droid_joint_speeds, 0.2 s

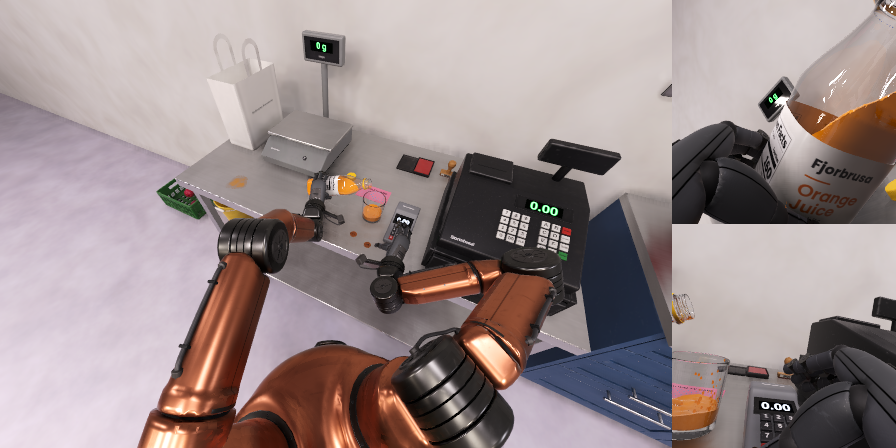R joints -106 -76 -136 142 -23 -109 -27, 422 -319 78, 83 -14 -54, 22 -81 54, 81, tips 13 -10 103, 18 89 104, 3 90 105, -11 90 102. L joints -28 85 -10 68 -1 -57 7, 672 -200 99, 67 -51 -54, -59 7 -80, 62, tips 13 2 105, 17 -73 106, 3 -73 105, -11 -74 102. Torso joints 195. Camera 53 -24 678, 60 -20 -78, -31 -95 0

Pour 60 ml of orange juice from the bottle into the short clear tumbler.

[0.00, 0.00, 0.00, 0.01, -0.01, -0.01, 0.00, 0.00, 0.000, 0.000, 0.000, 0.000, 0.000, 0.000, 0.000, 0.000, 0.000, 0.000, 0.000, 0.000, 0.12, -0.11, 0.22, 0.09, -0.03, 0.16, 0.38, 0.41, 0.000, 0.000, 0.000, 0.000, 0.000, 0.000, 0.000, 0.000, 0.000, 0.000, 0.000, 0.000, 0.000]
